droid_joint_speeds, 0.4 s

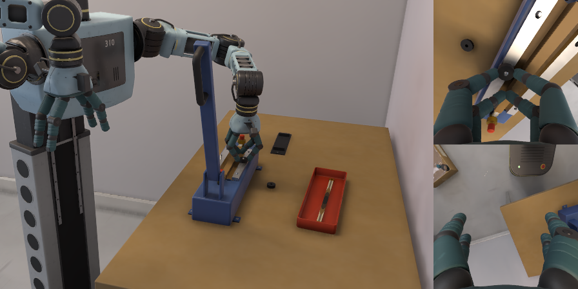R joints -3 120 24 132 -55 85 137, 329 -261 305, 0 0 -100, 0 100 0, 112, tips 19 -66 131, 19 66 131, -19 66 131, -19 -66 131. L joints 67 63 -78 115 -102 93 -82, 403 266 96, -9 8 -99, -69 -73 0, 18, tips 18 17 131, 19 -17 131, -19 -6 127, -19 6 127. Torso joints 705. Base. Camera 1034 -813 640, -51 77 -38, 82 57 3

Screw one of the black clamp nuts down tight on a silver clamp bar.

[0.00, 0.00, 0.00, 0.00, 0.00, 0.00, 0.00, 0.00, 0.000, 0.000, 0.000, 0.000, 0.000, 0.000, 0.000, 0.000, 0.000, 0.000, 0.000, 0.000, 0.09, 0.05, -0.12, 0.09, -0.21, -0.17, -2.03, 0.97, 0.000, 0.000, 0.000, 0.000, 0.000, 0.000, 0.000, 0.000, 0.000, 0.000, 0.000, 0.000, 0.001, 0.000, 0.000, 0.000]
